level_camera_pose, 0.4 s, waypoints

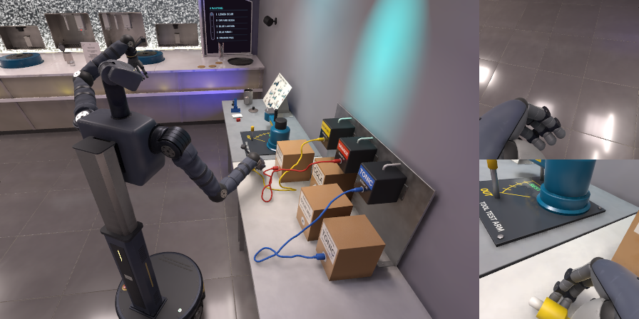R 84 986 1368, -32 89 33, 74 1 67, 20, tips 15 30 124, 24 66 125, 6 64 125, -10 42 56, -22 41 51. L -574 499 1634, 48 87 -7, 67 -41 -62, 44, tips 14 -17 125, 21 -77 125, 4 -76 126, -12 -77 121, -28 -79 109. Base. Camera 1015, 0 56 83, 100 0 0
R521746592468589533574501567020t500500500i500500500m500500500r500500500l500500500 L356625659548587493567459438044t500500500i500500500m500500500r500500500l500500500 B500500500

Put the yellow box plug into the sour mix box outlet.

R507742579476594524585509551005t504531488i498485496m499485494
